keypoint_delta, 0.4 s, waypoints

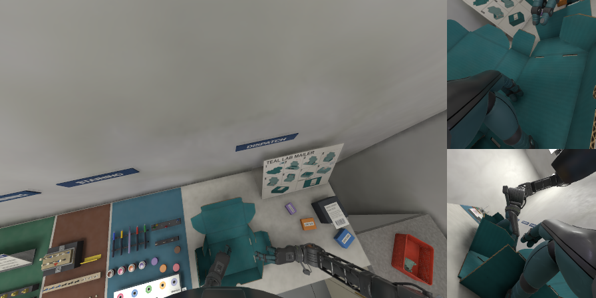R 200 889 -152, -72 67 18, -69 -71 -15, 96, tips 16 -16 122, 24 104 125, 6 104 125, -10 40 66. L 1 929 -191, 0 100 1, -45 1 -89, 81, tips 14 0 125, 23 -98 126, 6 -94 125, -10 -41 65. Base. Head 0 66. Camera 946, 0 91 41, 100 0 0

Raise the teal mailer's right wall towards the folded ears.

R493473498490493496504502500t504511504i500500500m500501500r500500500 L495508497496501495503501506t501504500i500500500m500496500r500500500 B500500500
